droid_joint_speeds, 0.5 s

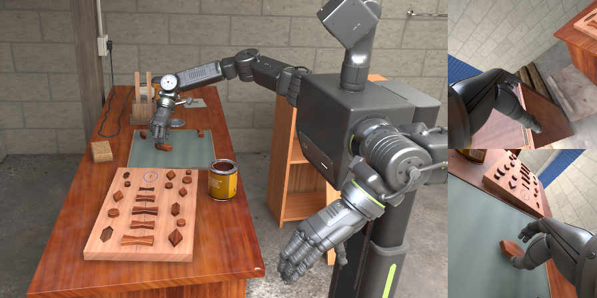R joints 98 81 -119 69 139 -63 -87, 449 -520 46, 0 0 -100, 56 83 0, 39, tips 13 14 104, 20 65 105, 5 65 105, -8 33 55, -18 33 50. L joints 46 127 -40 123 112 -50 9, 353 445 273, 0 0 -100, -100 0 0, 81, tips 13 10 103, 18 -89 104, 3 -90 105, -11 -90 102, -24 -88 86. Torso joints 789. Base. Camera 640 907 720, -25 -86 -44, -96 26 4

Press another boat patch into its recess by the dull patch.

[-0.08, -0.03, 0.00, -0.03, 0.06, 0.04, -0.06, 0.51, 0.000, 0.000, 0.000, 0.000, 0.000, 0.000, 0.000, 0.000, 0.000, 0.000, 0.000, 0.000, 0.000, 0.000, 0.000, 0.00, 0.00, 0.00, 0.00, 0.00, 0.00, 0.00, 0.00, 0.000, 0.000, 0.000, 0.000, 0.000, 0.000, 0.000, 0.000, 0.000, 0.000, 0.000, 0.000, 0.000, 0.000, 0.000, 0.000, 0.000, 0.000, 0.000]
